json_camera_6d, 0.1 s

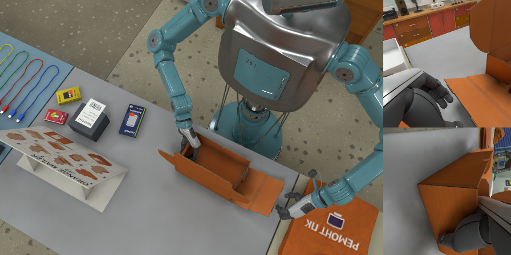R -36 113 1364, -45 74 49, 82 56 -10, 3, tips 16 47 124, 21 65 124, 4 65 124. L 336 273 1239, -31 -1 95, 61 -77 19, 35, tips 15 -21 124, 21 -71 125, 4 -72 125. Base. Camera 2170, -1 -38 -92
{"right": {"position": [-0.036, 0.113, 1.364], "rotation": [0.350, -0.361, 0.864, 0.820, 0.565, -0.096], "gripper": 0.003, "thumb": [0.016, 0.047, 0.124], "index": [0.021, 0.065, 0.124], "middle": [0.004, 0.065, 0.124]}, "left": {"position": [0.336, 0.273, 1.239], "rotation": [-0.729, -0.637, -0.249, 0.607, -0.771, 0.193], "gripper": 0.035, "thumb": [0.015, -0.021, 0.124], "index": [0.021, -0.071, 0.125], "middle": [0.004, -0.072, 0.125]}, "base": [0.000, 0.000, 0.000]}

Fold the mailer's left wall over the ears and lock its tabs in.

{"right": {"position": [-0.036, 0.114, 1.371], "rotation": [0.347, -0.366, 0.864, 0.818, 0.568, -0.088], "gripper": 0.000, "thumb": [0.020, 0.078, 0.106], "index": [0.021, 0.049, 0.119], "middle": [0.004, 0.059, 0.121]}, "left": {"position": [0.335, 0.274, 1.239], "rotation": [-0.729, -0.637, -0.250, 0.607, -0.771, 0.193], "gripper": 0.035, "thumb": [0.015, -0.021, 0.124], "index": [0.021, -0.072, 0.125], "middle": [0.004, -0.071, 0.125]}, "base": [0.000, 0.000, 0.000]}
